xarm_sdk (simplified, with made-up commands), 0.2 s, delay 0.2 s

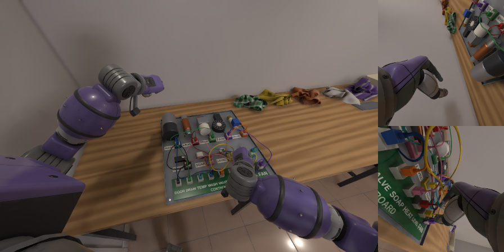R 435 -139 923, 38 -66 -65, 87 49 2, 13, tips 15 27 124, 15 66 125, 6 44 74, -10 40 66. L 518 325 1121, 49 54 -68, -78 63 -7, 13, tips 15 -27 125, 15 -67 125, 7 -43 74, -10 -40 66. Base. Head 18 46. Camera 106 25 1414, 66 21 -72, 31 -95 0
right.set_servo_cartesian([434.5, -138.7, 923.1, 178.5, 49.5, 118.2])
right.set_gripper_position(118)
right.move_thumb(14.8, 26.8, 124.2)
right.move_index(15.2, 66.4, 125.3)
right.move_middle(6.1, 43.8, 74.5)
right.move_ring(-10.1, 40.5, 65.9)
left.set_servo_cartesian([517.9, 324.9, 1120.9, -174.3, 46.8, -124.7])
left.set_gripper_position(113)
left.move_thumb(15.0, -27.0, 124.7)
left.move_index(15.2, -66.5, 125.3)
left.move_middle(6.5, -43.0, 73.8)
left.move_ring(-9.7, -40.5, 66.2)
base.move(0.0, 0.0, 0.0)
head.move(17.8, 45.8)

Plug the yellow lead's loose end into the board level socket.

right.set_servo_cartesian([431.6, -160.0, 1005.2, 178.6, 49.6, 118.2])
right.set_gripper_position(115)
right.move_thumb(14.5, 27.1, 124.2)
right.move_index(15.0, 66.1, 125.3)
right.move_middle(5.8, 43.6, 74.5)
right.move_ring(-10.1, 40.6, 65.8)
left.set_servo_cartesian([518.0, 324.9, 1120.8, -174.4, 46.8, -124.7])
left.set_gripper_position(115)
left.move_thumb(14.9, -26.7, 124.7)
left.move_index(15.1, -66.7, 125.5)
left.move_ring(-9.7, -40.1, 65.7)
head.move(17.6, 45.8)
